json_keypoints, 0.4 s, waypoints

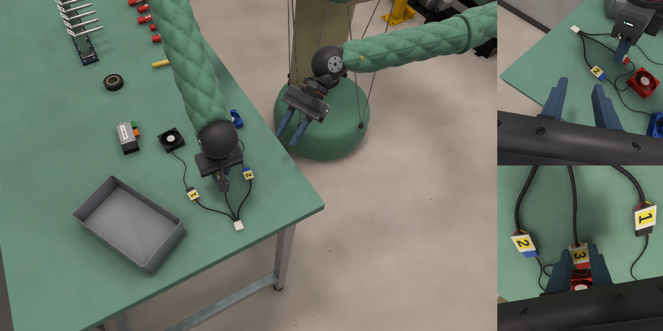R 684 -717 882, -20 -1 -98, 8 -100 -1, 23. L 686 -533 961, 42 -67 -62, -85 -53 0, 34. Camera 1213 -788 1720, -53 15 -84, 32 95 -3
{"right": {"points": [708.1, -716.0, 999.1, 681.9, -696.0, 881.8, 685.3, -738.8, 881.5]}, "left": {"points": [635.6, -452.7, 1035.3, 663.2, -547.2, 961.4, 708.9, -518.4, 961.4]}}

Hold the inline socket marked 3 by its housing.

{"right": {"points": [715.0, -696.0, 1012.1, 694.1, -678.9, 894.7, 688.5, -698.1, 894.6]}, "left": {"points": [636.6, -473.4, 1014.5, 664.2, -567.8, 940.7, 709.9, -539.0, 940.7]}}
